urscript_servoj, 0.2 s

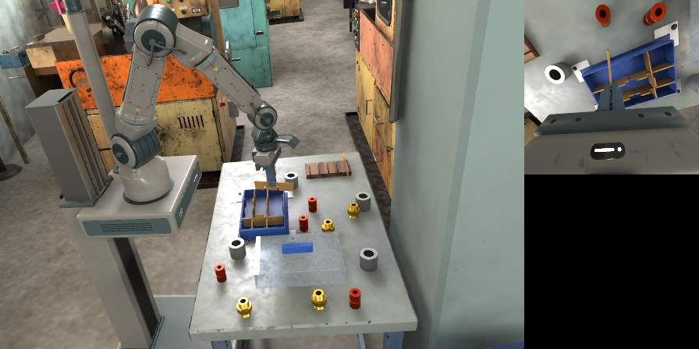R joints 30 25 36 128 -27 33 39, 451 9 98, 3 0 -100, -22 -98 -1, 2. Torso joints 566. Base. Camera 598 -1079 796, -14 84 -52, 99 9 -11
servoj([0.5243, 0.4282, 0.6352, 2.2309, -0.4694, 0.5783, 0.6811])
rq_move(250)
set_torso([0.566])
set_base([0.000, 0.000, 0.0000])

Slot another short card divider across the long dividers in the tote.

servoj([0.6260, 0.4069, 0.6748, 2.2947, -0.5014, 0.5456, 0.4839])
rq_move(255)
set_base([0.000, 0.000, 0.0003])
